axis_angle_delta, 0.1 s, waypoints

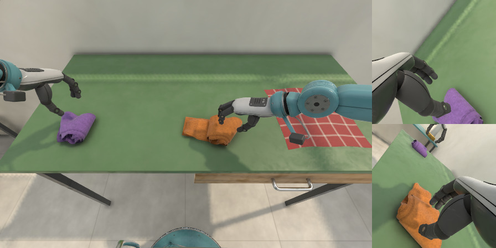R 468 -142 867, 10 22 -97, 40 88 25, 45, tips 15 16 124, 21 77 125, 4 77 125. L 499 344 932, 0 0 -100, -97 25 0, 55, tips 15 -12 125, 21 -82 125, 4 -82 125. Base. Head 0 54. Camera 168 0 1287, 58 0 -81, 0 -100 0

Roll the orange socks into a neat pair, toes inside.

right position: 1.0 -2.0 -4.0; rotation: 0.00 0.00 -1.00 9.1; gripper: 3.3; thumb: 0.0 0.7 0.0; index: 0.0 -0.7 0.0; middle: 0.0 -0.7 0.0
left position: 0.0 0.0 0.1; gripper: 5.6; thumb: 0.0 0.0 -0.1; index: 0.0 -0.1 0.0; middle: 0.0 0.0 0.0
base: 0.0 0.0 0.0
head: -0.4 -0.1
